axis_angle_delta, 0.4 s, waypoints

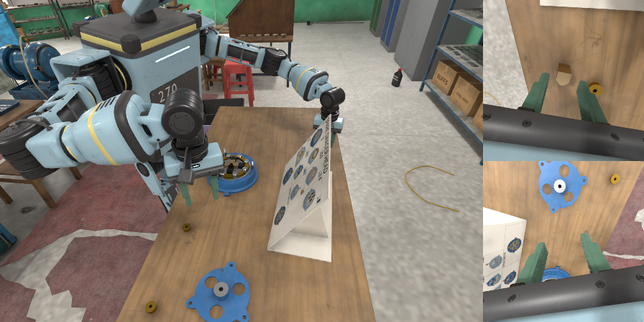R 462 -378 315, 0 0 -100, -70 -71 0, 50. L 582 291 72, 0 0 -100, -100 -7 0, 42. Base. Camera 773 -692 745, -42 67 -62, 87 49 -6

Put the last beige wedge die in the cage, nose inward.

left position: 0.0 0.0 -2.4
base: 0.0 0.0 0.0
